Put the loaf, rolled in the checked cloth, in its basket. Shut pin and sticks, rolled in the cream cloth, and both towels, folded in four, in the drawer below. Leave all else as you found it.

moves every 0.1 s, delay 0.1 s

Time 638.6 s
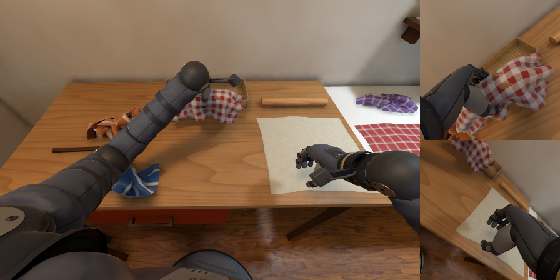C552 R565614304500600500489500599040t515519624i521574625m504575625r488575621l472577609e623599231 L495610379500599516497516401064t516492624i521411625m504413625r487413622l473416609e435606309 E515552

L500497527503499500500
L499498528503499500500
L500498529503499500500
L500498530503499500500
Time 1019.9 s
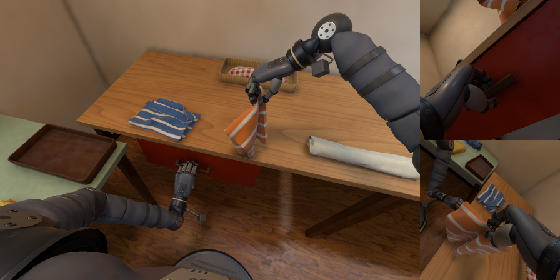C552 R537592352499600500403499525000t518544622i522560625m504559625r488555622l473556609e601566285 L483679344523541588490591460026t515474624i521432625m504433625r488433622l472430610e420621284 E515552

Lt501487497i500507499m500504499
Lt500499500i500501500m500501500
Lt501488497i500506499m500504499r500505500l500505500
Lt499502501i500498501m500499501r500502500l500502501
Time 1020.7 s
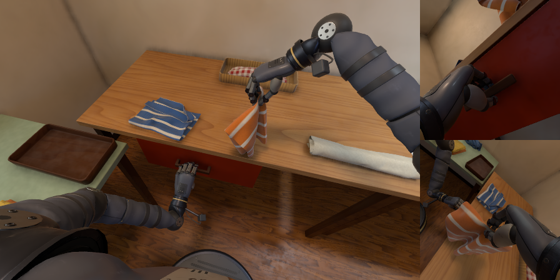C552 R537592352499600500403499525000t518544622i522560625m504559625r488555622l473556609e601566285 L483679344523541588490591460017t515471625i521439626m504440626r487440622l472438609e420621284 E515552

Li500506500m500506500l500499500
Lt500496499i500503499m500504499r500501499l500501500
Lt502478494i499512495m500504497r500503499
Lt504463484i498520490m501508494r501505498
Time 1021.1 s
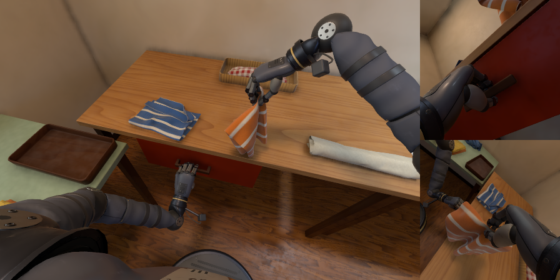C552 R537592352499600500403499525000t518544622i522560625m504559625r488555622l473556609e601566285 L484679344523541588490591460012t515472624i521443627m504447626r487441622l472440609e420621284 E515552

Lt506457477i498525487m501510493r501506498l501503499
Lt506459478i500524488m501509495r501506498l501504499
Ll501505499
Lm500507497
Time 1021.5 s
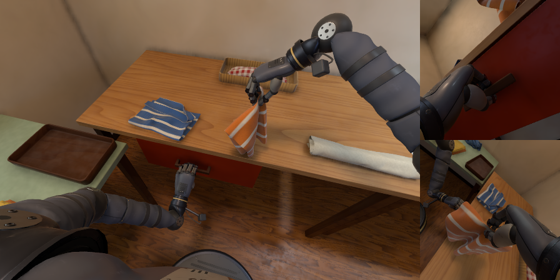C553 R537592352499600500403499525000t518544622i522560625m504559625r488555622l473556609e601566284 L483680344522542588489591460003t515466623i520446625m505450623r488444621l473440609e420621284 E515552

Lr500505498
hold
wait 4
L500498496t505460478m501508496l500504499
L499498495
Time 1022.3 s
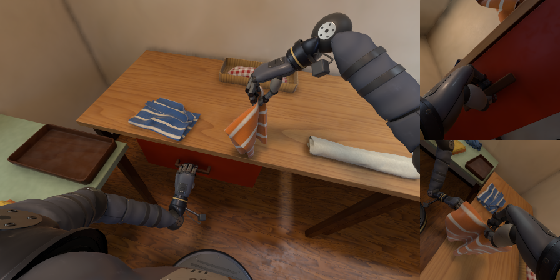C553 R537592352499600500403499525000t518544622i522560625m504559625r488555622l473556609e601566284 L483680344522541588488591460003t516466623i520446625m504450623r488444621l473440609e420621284 E515552

L499498493
L498498491
L498498488
L497498485
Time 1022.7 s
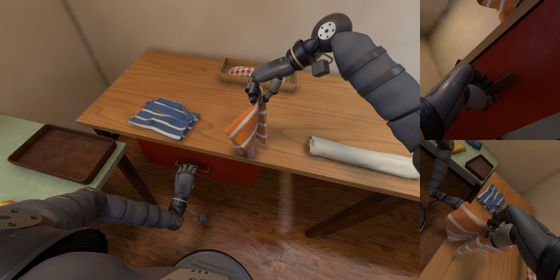C553 R537592352499600499403499525000t518544622i522560625m504559625r488555622l473556609e601566284 L483680343522542588489591460003t516466623i520446625m506451624r488444621l473440609e419621283 E515552

L496498483
L496498482
L496498480
L495498478
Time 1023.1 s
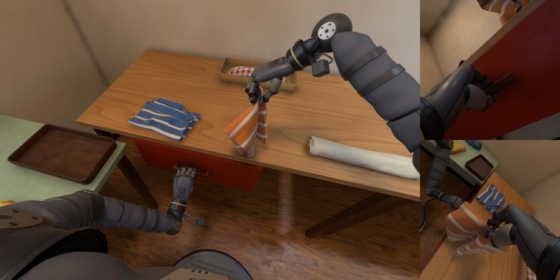C553 R537592352499600499403499525000t518544622i522560625m504559625r488555622l473556609e601566284 L482680339522542588489591460003t516466623i520446625m506451624r488444621l473440609e418621282 E515552

L495498475
L494498474
L494498474
L494498473
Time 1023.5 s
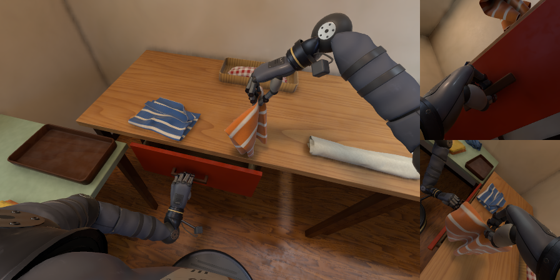C553 R537592352499600499403499525000t518544622i522560625m504559625r488555622l473556609e601566284 L480680332522542588489591460003t516466623i520446625m506451624r488444621l473439609e415622279 E515552

L494498473
L494498473
L494498473
L494498473
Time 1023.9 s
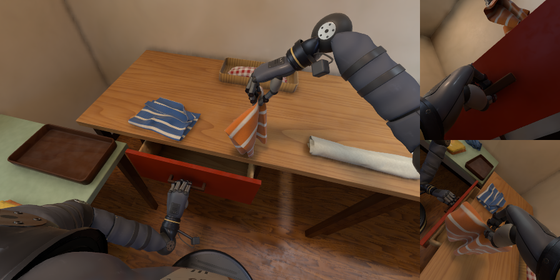C553 R537592352499600499403499525000t518544622i522560625m504559625r488555622l473556609e601566284 L478680324522542588489591460003t516466623i520446625m506451624r488444621l473439609e413622275 E515552

L494498472
L494498473
L495498473
L495498473
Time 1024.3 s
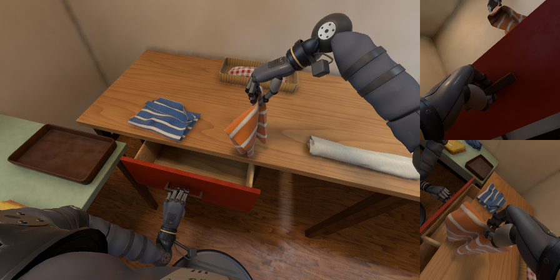C553 R537592352499600499403499525000t518544622i522560625m504559625r488555622l473556609e601566284 L476680315522542588489591460003t516466623i520446625m506451624r488444621l473439609e411623272 E515552

L495498472
L495498472
L495498473
L495498475
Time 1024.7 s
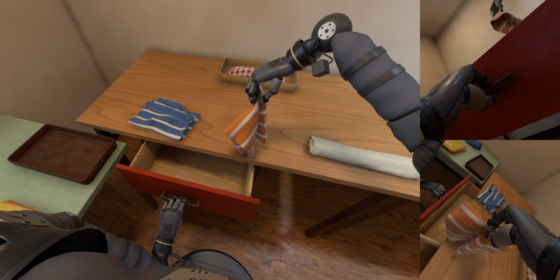C553 R537592352499600499403499525000t518544622i522560625m504559625r488555622l473556609e601566284 L473680306522541588489591460003t516466623i520446625m506451624r488444621l473439609e409623268 E515552

L496498477
L497498479
L497498482
L498498484
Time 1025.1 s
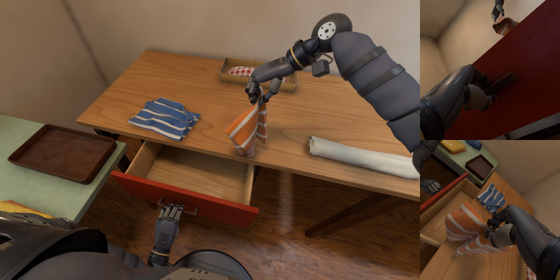C553 R537592352499600499403499525000t518544622i522560625m504559625r488555622l473556609e601566284 L472680299522541588489591460003t516466623i520446625m506451624r488444621l473439609e408624265 E515552

L499498487
hold
hold
hold
